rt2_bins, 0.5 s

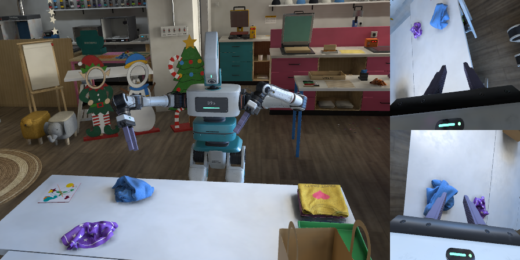R 675 -313 1011, 42 34 -84, 90 -1 44, 50. L 486 187 1049, 36 -50 -79, -91 0 -42, 51. Base. Camera 2237 357 1725, -91 -20 -35, -20 98 -4

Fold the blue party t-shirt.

0 128 129 128 128 128 128 156 128 129 128 128 128 128 154 127 128 123
